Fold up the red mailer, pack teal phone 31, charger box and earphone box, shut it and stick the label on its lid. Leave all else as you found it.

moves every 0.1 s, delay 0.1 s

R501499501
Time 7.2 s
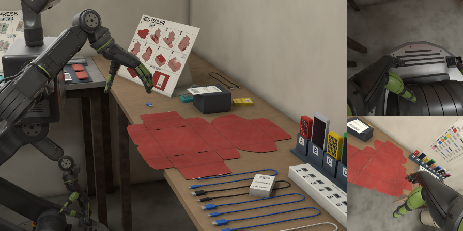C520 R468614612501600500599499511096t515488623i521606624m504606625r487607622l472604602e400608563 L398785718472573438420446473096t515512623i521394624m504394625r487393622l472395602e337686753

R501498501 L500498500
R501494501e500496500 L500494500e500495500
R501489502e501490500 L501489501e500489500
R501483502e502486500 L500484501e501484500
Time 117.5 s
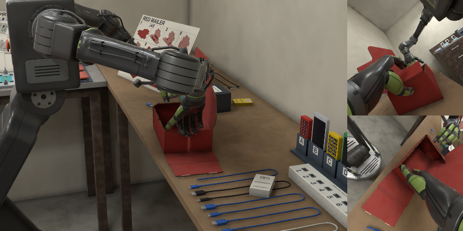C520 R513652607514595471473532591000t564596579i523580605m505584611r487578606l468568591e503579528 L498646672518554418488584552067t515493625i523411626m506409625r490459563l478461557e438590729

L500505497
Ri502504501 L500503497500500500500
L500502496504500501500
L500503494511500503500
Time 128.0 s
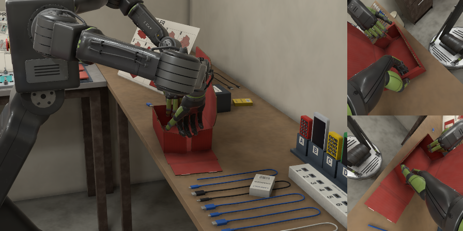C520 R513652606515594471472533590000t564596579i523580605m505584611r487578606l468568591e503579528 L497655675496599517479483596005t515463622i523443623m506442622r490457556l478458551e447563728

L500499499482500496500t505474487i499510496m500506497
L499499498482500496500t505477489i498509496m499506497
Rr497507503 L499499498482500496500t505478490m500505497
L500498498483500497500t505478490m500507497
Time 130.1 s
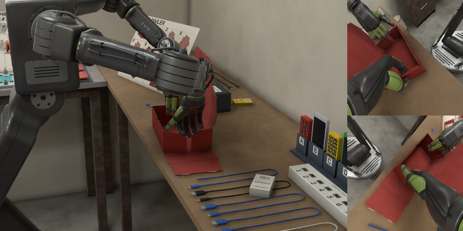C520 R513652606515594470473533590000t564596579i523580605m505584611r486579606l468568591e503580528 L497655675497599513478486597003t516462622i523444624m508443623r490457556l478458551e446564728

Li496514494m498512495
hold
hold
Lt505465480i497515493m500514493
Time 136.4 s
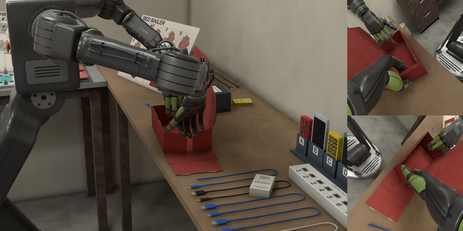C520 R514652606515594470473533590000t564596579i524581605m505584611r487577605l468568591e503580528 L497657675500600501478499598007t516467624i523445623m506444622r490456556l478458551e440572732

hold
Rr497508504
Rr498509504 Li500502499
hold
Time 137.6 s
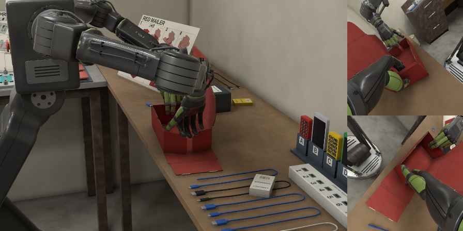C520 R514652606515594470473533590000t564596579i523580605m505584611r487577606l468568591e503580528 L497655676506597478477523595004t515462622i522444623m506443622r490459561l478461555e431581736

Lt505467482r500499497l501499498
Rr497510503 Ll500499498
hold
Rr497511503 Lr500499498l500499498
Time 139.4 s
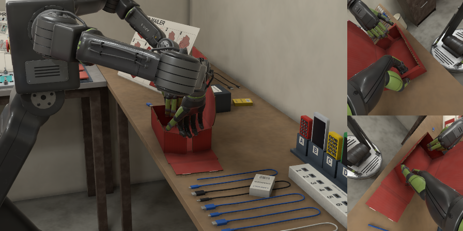C520 R514652606515594470473533590000t564596579i523581605m505584611r486579606l468568591e503580528 L497656675496598517477483596003t516464623i523446622m508445621r490457556l478458551e446565729

Rr497508503 L499505502
L499505502502500500500t505462479m497512495
hold
hold
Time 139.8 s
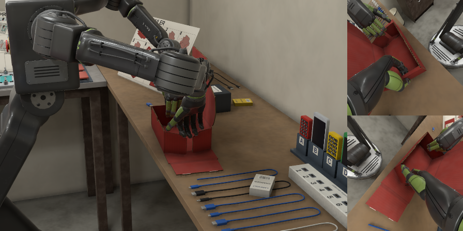C520 R514652606515594470473533590000t564596579i523581605m505584611r486579606l468568591e503580528 L497657675495597522477477595003t516464623i522447622m508445621r490457556l478458551e449563727

hold
L499506503495500500500
Rr498508503 L499506504489500498500
L498507505486500497500
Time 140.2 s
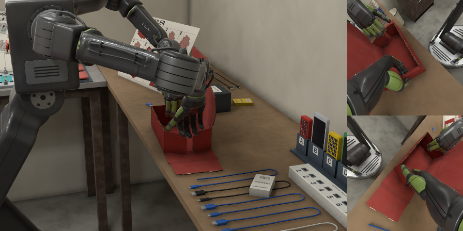C520 R514652606515594470473533590000t564596579i523581605m505584611r486579606l468568591e503580528 L497657675495598519477480595003t515464623i522446622m507445621r490457556l478458551e447564728

Ri502506502 L498509505486500497500
Rr498507503 L498511505486500497500
L498512505485500497500t505465480i499513495
L498514504485500497500
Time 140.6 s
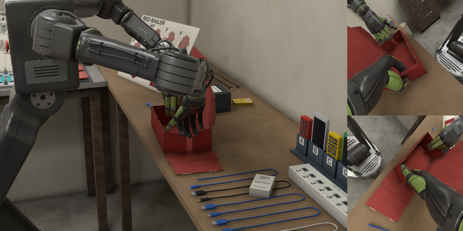C520 R514652606515594470473533590000t564596579i523580605m505584611r487579606l468568591e503580528 L496657675501600498477502597003t515462622i522445623m507444622r490457556l478458551e438573733

L498516504487500498500
L498517503492500499500
hold
Ri502506501 L499518500504499503500
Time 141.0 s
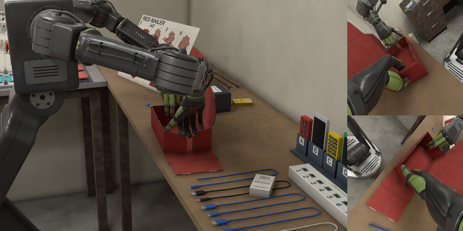C520 R514652606515594470474533590000t564596579i523580605m505584611r486579606l468568591e503580528 L497657676507598481478520595003t516461622i524444623m508444623r490455557l478458551e432581735

Rr498506503 L499519499510499505500t504467482
L499520498513499506500
L499521498513500506500
L499522497513500506500
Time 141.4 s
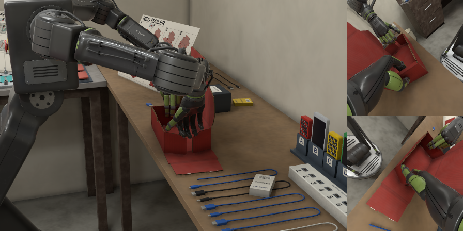C520 R513652606515594469474534590000t564596579i523580604m505584611r486579606l468568591e503580528 L497657676504600492477509597003t516461622i524444624m508443623r490456556l478458551e435577734

R503501501500500500500i503507503 L502501501498500500500
Ri503508503r499505502 L502500503
Ri502506502
hold
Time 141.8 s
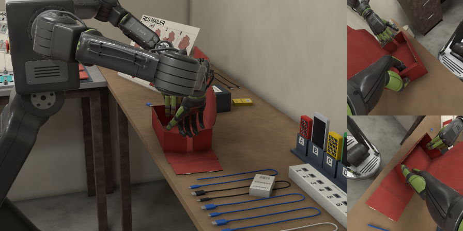C520 R514652606515595472474532591000t564596579i524583606m505584611r486580607l468568591e502580527 L497657676503600495477505597003t516462622i524444624m508443623r490456556l478458551e436575734

Ri500502501r499503501
R499504498i500502500r499502501 L500502499499500500500
R499508498i500501500 L499505500496500499500
R499511498i500501500r499501500 L499508501492499499500
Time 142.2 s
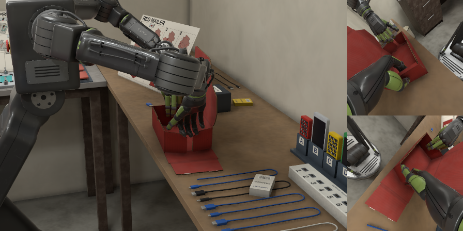C520 R514651606515595471474532591000t564596579i524584606m505584611r487581607l468568591e502580527 L497657676503600494477507597003t516462622i524444624m508444623r490456556l478458551e436575734

R500510498i500501501 L498511501489499499500
R500509498i501501501 L497513502489499500500
Ri501502502 L498514501493500501500
hold
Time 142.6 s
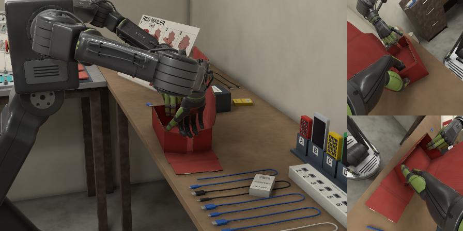C520 R514652606516595472474531591000t564596579i523580604m505584611r486578606l468568591e502580527 L497657676507598481478520595003t516462622i524445624m507444623r490455558l478458551e432581735

L498514500t505467483i497513494m498512493r500501499
L498514500500499503500
L498515498505499505500
L498517497510499506500
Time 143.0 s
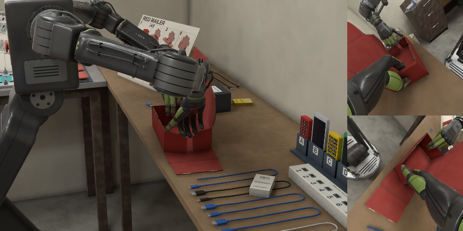C520 R514652606516595472474531591000t564596579i523579604m505584611r486578605l468568591e502580527 L497657676508598480478521595003t516462622i523444624m507444623r489455558l478458551e431582735

Ri500505503 L498518497513499506500
L498520496514499507500t504467482m498513493r500501499
L498520496515499507500t504466481i497514493
R503501500500500500500i501506503r500503502 L502501500499500500500
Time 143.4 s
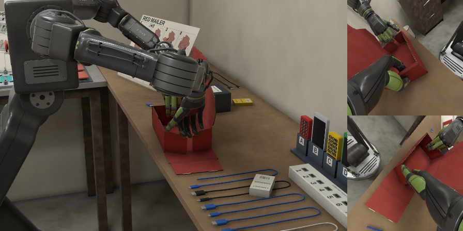C520 R514652606516595472474531591000t564596579i523579604m505584611r486578606l468568591e502580528 L497657676504600495477506597003t516462622i523444624m507444622r490456556l478458551e437574734

L502500502
hold
Ri501503500 Li499514493m498514493
Ri501502500r499502501
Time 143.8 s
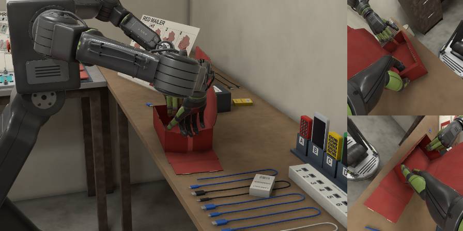C520 R515652607516595474474530592000t564596579i523582607m505584611r487579607l468568591e502580527 L498657676504600496477505597003t515462622i522445623m507444622r490456556l478458551e437574734

Ri501501500r499501500
hold
Ri501500500
L498502499501500501500
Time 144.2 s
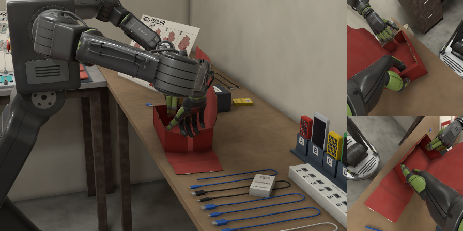C520 R515652607516595473474530592000t564596579i523582606m505584611r487579606l468568591e502580527 L498657676504600496476504597003t516463622i524445623m509444622r490456556l478458551e437574734

R499502499 L498503498504501502500
Ri500501500r500501501 L498504497508501504500
R499494500i500500499 L498504497510501505500
R499484502 L498505497511501505500
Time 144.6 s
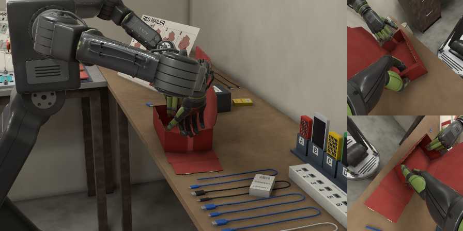C520 R514652607516595473474530592000t564596579i524581605m505584611r487579606l468568591e502580527 L498657676502600500477501597003t516463622i524445623m509444622r490456556l478458551e439572733

R496482508502505499500i500499500r500499499 L498505498508501503500
R492488513506512497500 Lt506464480i497512495
R489494516508516496500 L497505500501500501500
R488496517508516495500
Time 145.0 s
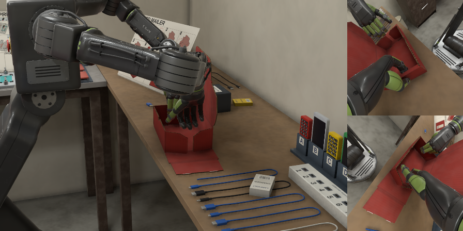C520 R513647610515596475482527595000t564596579i524581605m505584611r487579606l468568591e502579526 L499657676498599512478488597003t516463623i523446622m509445621r490456556l478458551e444568730

R488496518508515495500
R489495518508515496500
R488495518509516496500
R488496517509516495500
